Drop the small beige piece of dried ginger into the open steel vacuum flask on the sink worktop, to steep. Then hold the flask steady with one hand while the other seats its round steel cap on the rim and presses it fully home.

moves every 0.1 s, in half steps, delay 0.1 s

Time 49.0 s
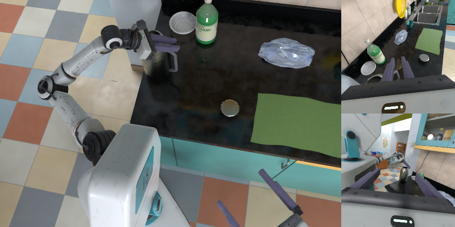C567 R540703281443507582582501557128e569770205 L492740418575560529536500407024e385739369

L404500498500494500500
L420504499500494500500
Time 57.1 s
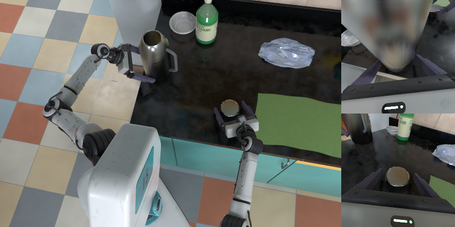C567 R552811385480553583597500524112e544778258 L468806433570571510515500401128e385758360

R500506503 L508502501
hold
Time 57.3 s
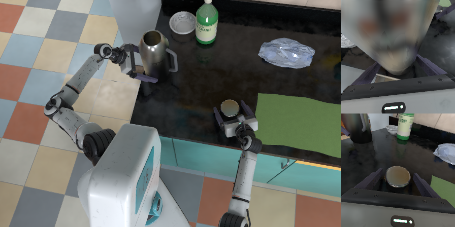C567 R552812386480553583597500524112e544778258 L469806433570571510515500401128e386758361

hold
R500500500500500500460 L500500500500500500460
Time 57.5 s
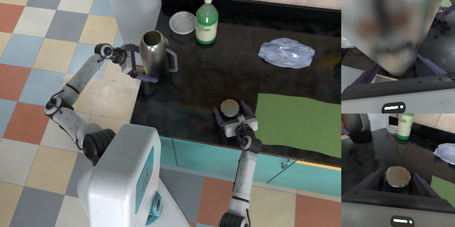C567 R552812386480553583597500524112e544778258 L470806433570571511515500401128e386758361

R500500500500500500460 L500500500500500500460
R500500500500500500460 L500500500500500500460
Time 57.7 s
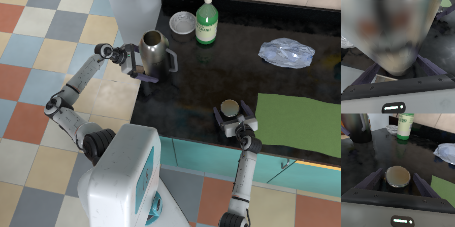C567 R552812386480553583597500524112e544778258 L470806433570571511515500401128e386758361

L500500500500500500460
L500500500500500500490
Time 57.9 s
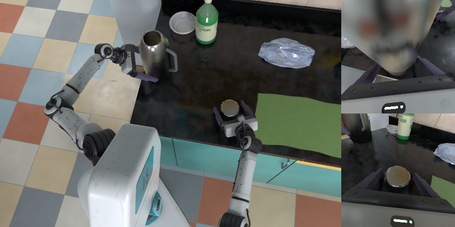C567 R552812386480553583597500524104e544778258 L470806433570571511515500401122e386758361

R500500500500500500460 L500500500500500500490
R500500500500500500490 L500500500500500500490
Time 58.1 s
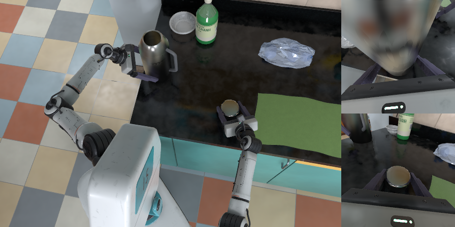C567 R552812386480553583597500524082e544778258 L470806433570571511515500401122e386758361

R500500500500500500490
R500500500500500500490
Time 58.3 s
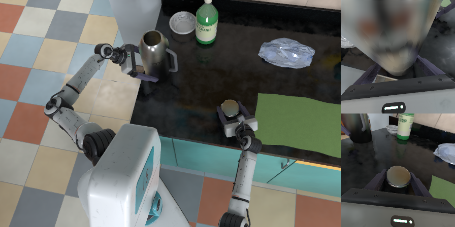C567 R552812386480553583597500524082e544778258 L470806433570571511515500401122e386758361

hold
hold
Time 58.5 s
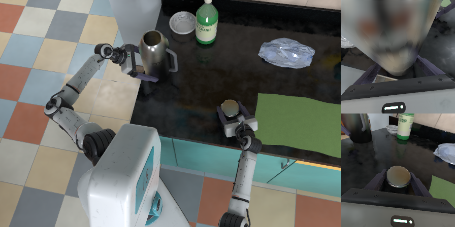C567 R552812386480553583597500524082e544778258 L470806433570571511515500401122e386758361

hold
hold
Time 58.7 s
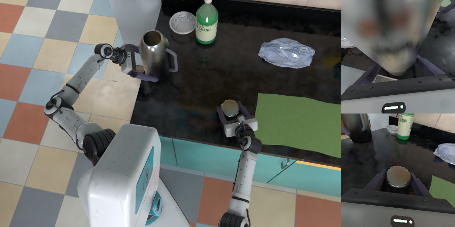C567 R552812386480553583597500524082e544778258 L470806433570571511515500401122e386758361

hold
R500490500
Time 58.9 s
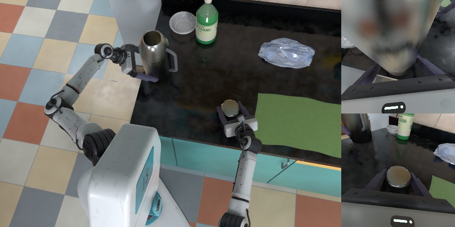C567 R552812386480553583597500524082e544778258 L470806433570571511515500401122e386758361

R500478500
R499454498500496500500
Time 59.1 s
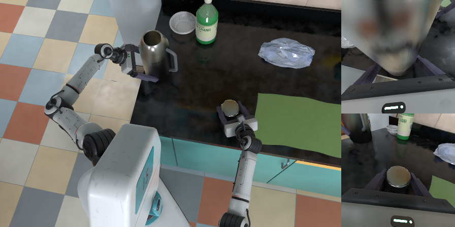C567 R552811386480553583597500524082e544777258 L470806433570571511515500401122e386758361

R498434494
R497416490500494500500e520484500
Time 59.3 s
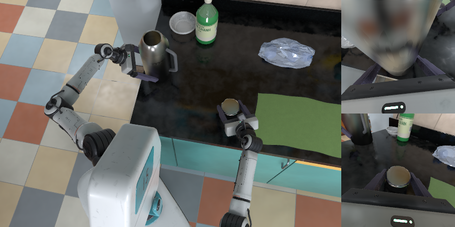C567 R551805386479553582597500525082e546776258 L470806433570571511515500401122e386758361

R497404485500492500500e521480502
R496398481500492500500
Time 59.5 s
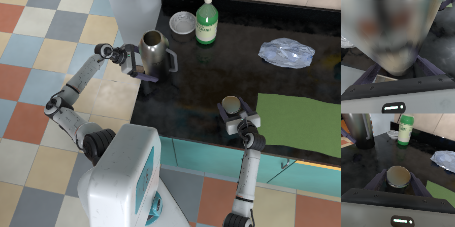C567 R551795384477553582596500527082e549774258 L470806433570571511515500401122e386758361

R492396479500492500500
R481396484500492500500
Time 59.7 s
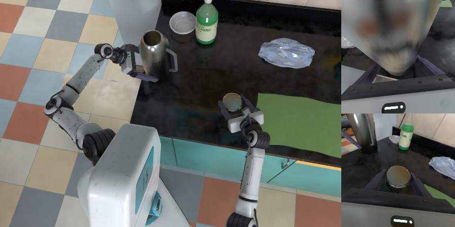C567 R551784382475553581595500530082e552771258 L470806433570571511515500401122e386758361

R471398491500492500500 L502500499
R463402500500492500500 L506498491
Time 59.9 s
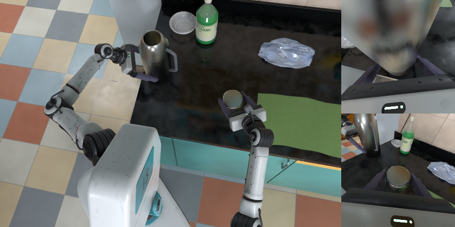C567 R548773380473553580595499533082e554767259 L470806433570571511515500401122e386758361

R456404507501492502500e501458536 L513498481500502500500
R452406512501492502500e493454542 L527498463500508500500
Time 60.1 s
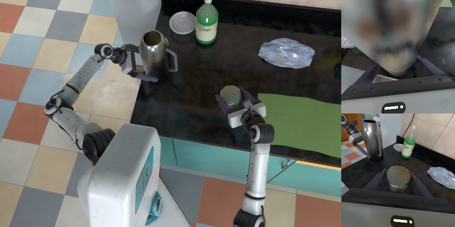C567 R544762381470553579594499535082e555762263 L470806433570571511516500401122e385758360

R452410515500494500500 L537498446500512500500e496506491
R455424516500496500500 L544496434500514500500e496506491
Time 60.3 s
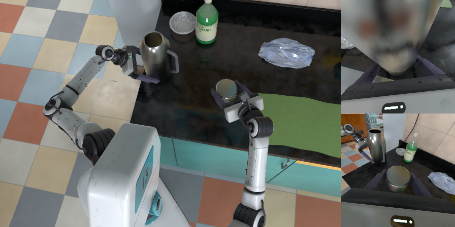C567 R539752382468553578592500538082e554756268 L473806429570571510514500401122e384758359

R459438512e499454526 L546496430499518498500e498504494
R471456508501498502500e507462513 L547494432499518498500e500502497
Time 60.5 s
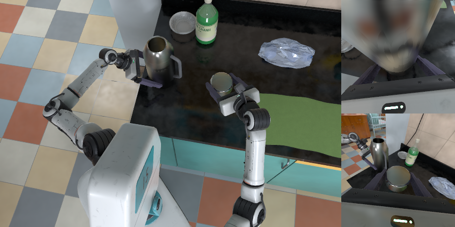C567 R533744384467553578592500539082e554751271 L477807422570571507510500400122e384759358

R484474505e509474506 L547492432499518498500e501500502
R494490502 L546492434499518498500e501500502
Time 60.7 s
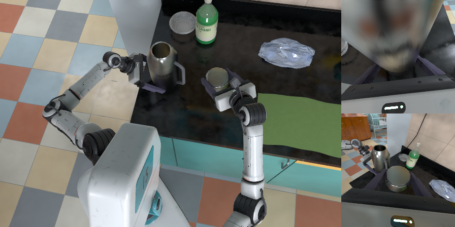C567 R531740385466553578592500540082e555748272 L481807416570571503504500400122e384759357

L545492436500518497500e504498505
L545490436500516497500e502500503
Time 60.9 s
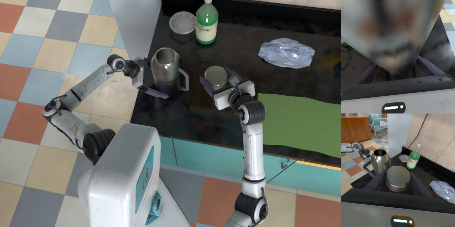C567 R530740385466553578592500540082e555748272 L486807409570572499498500400122e384758358

L545490436500516497500e503498508
R499498498 L546488437500514497500e498470521
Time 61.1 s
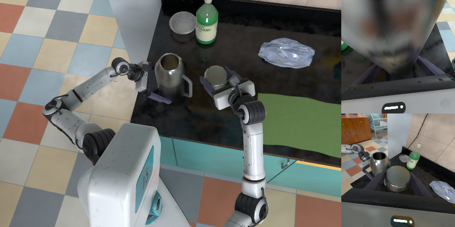C567 R530740385466553578592500540082e555748272 L490807402569572495493500400122e385758359

L544488438499514496500e495432538
L543488440499512496500e500418544
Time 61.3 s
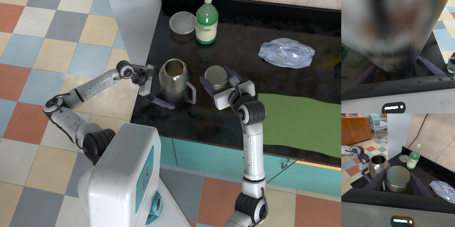C567 R530740386466553578592500540082e555748272 L495807396569572492488500401122e384751363

L539488445499510496500e510430542
L531488458500508497500e511456529
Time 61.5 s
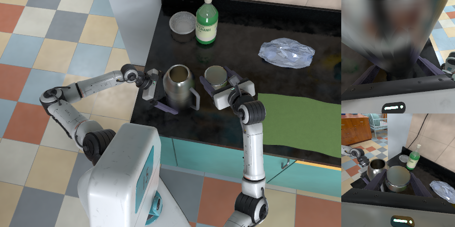C567 R530740385466553578592500540082e555748272 L499808390569572489484500401122e385743368

L520488473500506497500e510476517
L511492487e503486508
